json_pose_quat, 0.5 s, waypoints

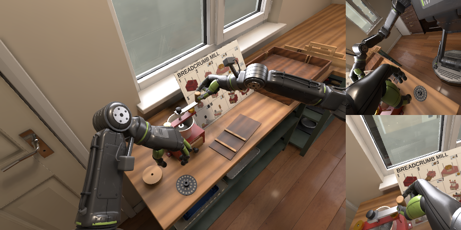R 662 -203 221, 39 67 -64, 86 -50 -1, 8, tips 15 31 124, 15 64 125, 7 45 62, -10 42 56, -22 42 51. L 497 62 226, 1 0 -100, 46 89 0, 39, tips 14 -20 125, 24 -73 126, 6 -74 125, -10 -40 66, -21 -39 59. Base. Camera 236 195 682, 62 -38 -69, -62 -77 -13
{"right": {"position": [0.662, -0.203, 0.221], "rotation": [0.215, -0.785, -0.449, -0.369], "gripper": 0.008, "thumb": [0.015, 0.031, 0.124], "index": [0.015, 0.064, 0.125], "middle": [0.007, 0.045, 0.062], "ring": [-0.010, 0.042, 0.056], "little": [-0.022, 0.042, 0.051]}, "left": {"position": [0.497, 0.062, 0.226], "rotation": [0.005, 0.235, 0.972, -0.001], "gripper": 0.039, "thumb": [0.014, -0.020, 0.125], "index": [0.024, -0.073, 0.126], "middle": [0.006, -0.074, 0.125], "ring": [-0.010, -0.040, 0.066], "little": [-0.021, -0.039, 0.059]}, "base": [0.000, 0.000, 0.000]}

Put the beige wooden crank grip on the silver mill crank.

{"right": {"position": [0.656, -0.213, 0.230], "gripper": 0.018, "thumb": [0.015, 0.023, 0.125], "index": [0.015, 0.071, 0.125], "middle": [0.007, 0.045, 0.065], "ring": [-0.011, 0.043, 0.057], "little": [-0.021, 0.041, 0.052]}, "left": {"position": [0.498, 0.062, 0.226], "thumb": [0.015, -0.020, 0.125], "index": [0.024, -0.074, 0.125], "little": [-0.021, -0.039, 0.058]}}
